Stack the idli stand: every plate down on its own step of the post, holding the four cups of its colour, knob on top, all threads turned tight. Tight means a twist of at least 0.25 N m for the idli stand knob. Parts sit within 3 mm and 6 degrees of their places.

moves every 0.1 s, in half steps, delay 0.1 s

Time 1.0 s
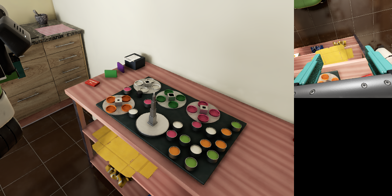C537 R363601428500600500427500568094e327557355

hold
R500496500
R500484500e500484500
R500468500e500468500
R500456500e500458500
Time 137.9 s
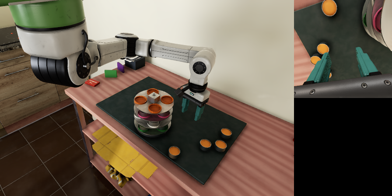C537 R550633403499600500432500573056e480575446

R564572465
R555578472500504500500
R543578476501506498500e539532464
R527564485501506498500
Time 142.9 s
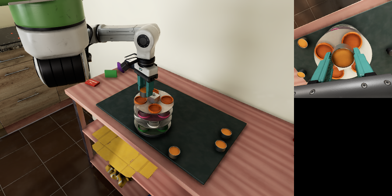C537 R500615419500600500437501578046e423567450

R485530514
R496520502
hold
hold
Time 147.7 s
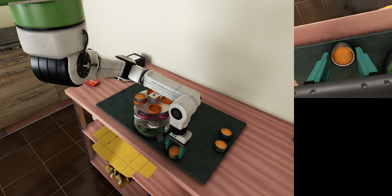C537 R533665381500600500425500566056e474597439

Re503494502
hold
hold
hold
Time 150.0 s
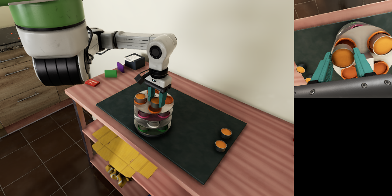C537 R511621409500600500425500566046e441572452

hold
R500510500
R500520500
R500522500
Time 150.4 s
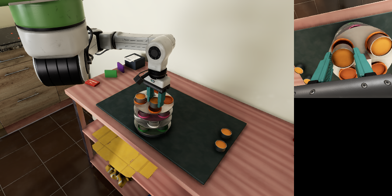C537 R511622410500600500425500566046e440572452

R500518500
R500514500
R500508500500500500510
hold
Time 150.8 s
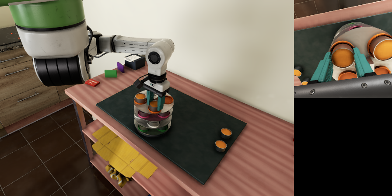C537 R511626410500600500425500566046e440575451

R500500500
hold
hold
hold
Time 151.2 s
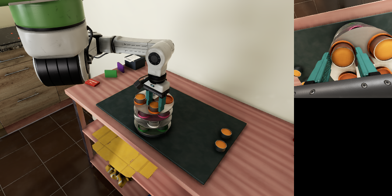C537 R511627410500600500425500566056e440575451

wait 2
R500484500
R503466499
R515450495
R533448491
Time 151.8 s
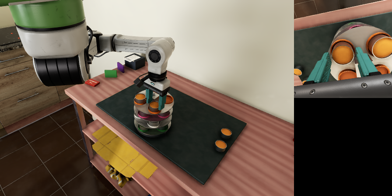C537 R511623410500600500425500566056e440574452

R558470487e573476505
R580502481e590488500
R593530477
R593546477
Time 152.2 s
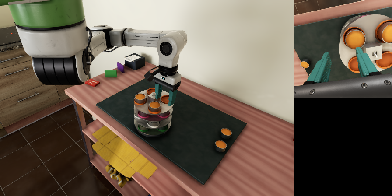C537 R522618407500600500425500566056e455569453

R592556479
R591560478
R590562480
R590562480e577524466
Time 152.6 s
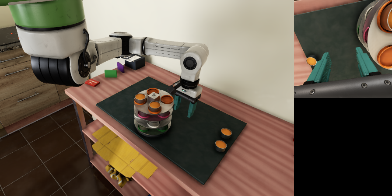C537 R542629402499600500425499566056e474575448

R588562479e575524462
R588562479e572524458
R590562480e573524452
R590562480e571524448
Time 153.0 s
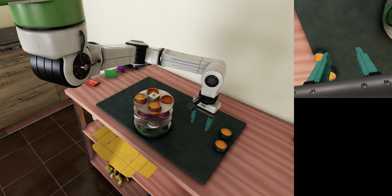C537 R561642398499600500425499566056e491580440

R587560480e568522444
R580556481
R561542486
R539526492
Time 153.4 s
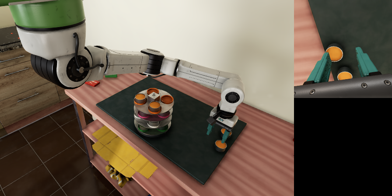C537 R580655393499600500425499566056e506585428

R520512497
hold
hold
hold
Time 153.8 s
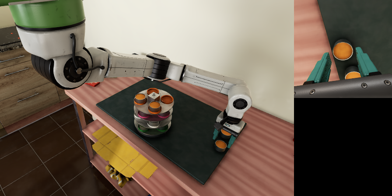C537 R585658392499600500425499566056e510586423

hold
R499514502
R497528501
R498532499
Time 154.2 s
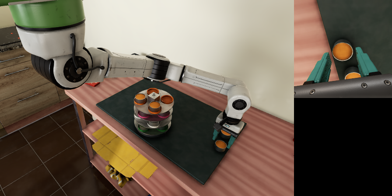C537 R585659392500600500425500566056e510587423

R499528497500500500486
R499518497
R498508499
R500502500
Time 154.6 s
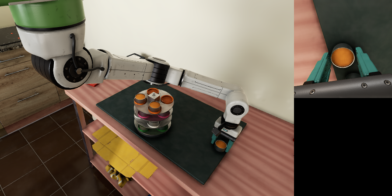C537 R585665392500600500425500566056e509590422

hold
hold
hold
R500500500501500498494
hold
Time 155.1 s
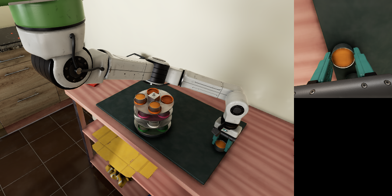C537 R585665392500600500425500566046e509590422

R500500500500500500500
hold
hold
R498486499
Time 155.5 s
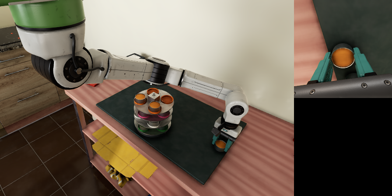C537 R585665392500600500425500566046e509590422

R495466502e497480514
R477442512e481470533
R456428525e462466550
R440422533
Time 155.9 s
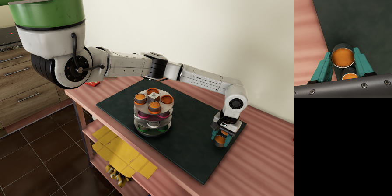C537 R581657394500600500425500566046e508587425

R433422538
R427424539
R423428542e431466553
R422432543e428464549
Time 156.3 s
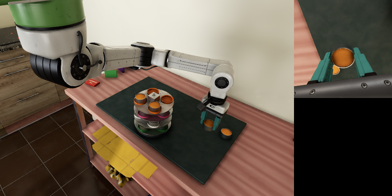C537 R567641402501600500425500566046e495580437

R420436544e425468543
R416440547e416472539
R413444547e411474535
R412452549e408480528
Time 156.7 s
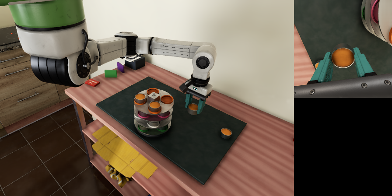C537 R552629410501600501425500566046e478573447

R411458551e405482522
R412470549e401482517
R417482545
R441498531
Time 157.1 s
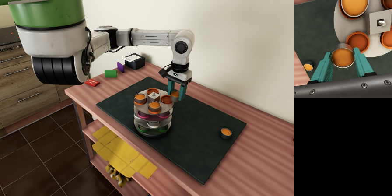C537 R533620421501600500425500566046e457569452

R467510518
R487510506
hold
hold
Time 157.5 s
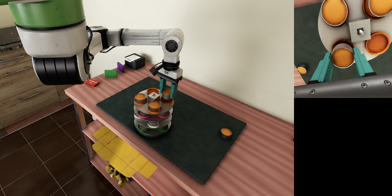C537 R524621426500600500425500566046e447570452

R502510501
R502520501
R500524500
R500520500
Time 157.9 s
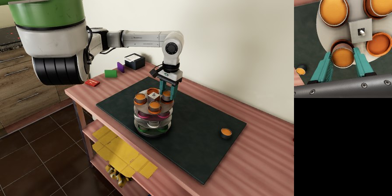C537 R525623426500600500425500566046e447571452

R500512500
R500506500500500500510
hold
R500502500
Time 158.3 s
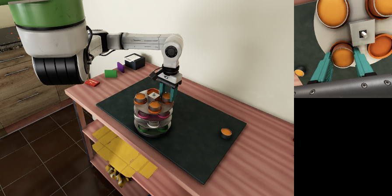C537 R525627426500600500425500566046e446573452

hold
hold
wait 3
R500484500
R503470502500498500500
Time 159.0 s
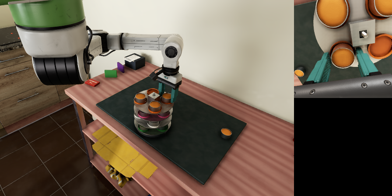C537 R525627426500600500425500566056e446573452

R520464509500492500500
R543466517500484500500e541474505
R568482522500474500500e561478502
R584502522500468500500
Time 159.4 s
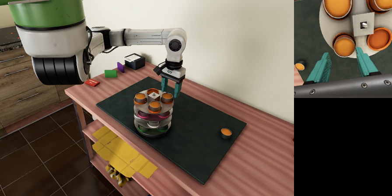C537 R529620428500600500421500561056e451569453

R592524508500466500500
R593542491500466500500
R591552478503466499500
R588556474503464499500
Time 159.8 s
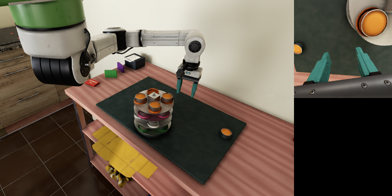C537 R548624430499600500408500540056e468571450

R586558471501464498500e582526466
R585560468501466498500e580526460
R583560467501466498500e579528455
R583560464501466498500e577528449
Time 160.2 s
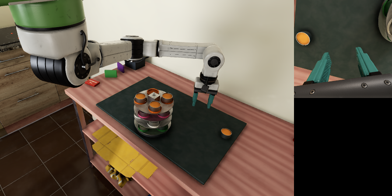C537 R566636424499600500401499515056e486577443

R582560466501464498500e577524445
R582560466501464498500e577522438
R579558467501466498500e575520432
R572554470501468498500e569516431
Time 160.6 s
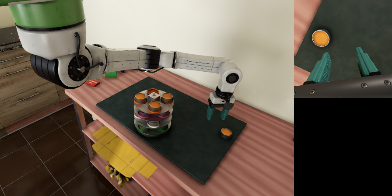C537 R584649417499600500401499489056e503582431

R554540478501472498500
R536524486501478498500
R517512494501488498500
hold
